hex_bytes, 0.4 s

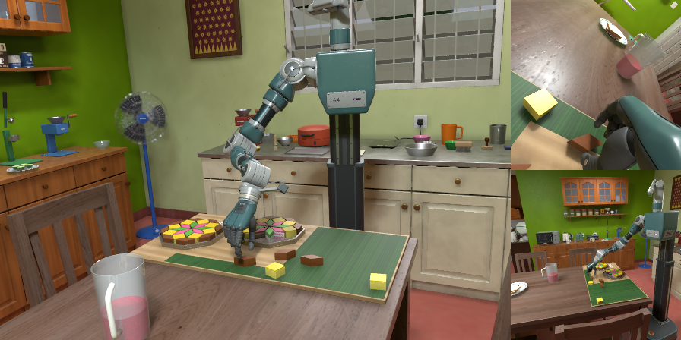R -61 494 1140, 0 100 1, -53 0 -85, 27, tips 15 18 124, 15 76 125, 7 44 74, -10 40 66, -21 39 59. Base. Camera 1302, -1 22 97, 100 6 0

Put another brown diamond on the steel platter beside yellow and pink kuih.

7F88079057DE81081CD3E80183F8008017BA800800800800800800800800800800800800800
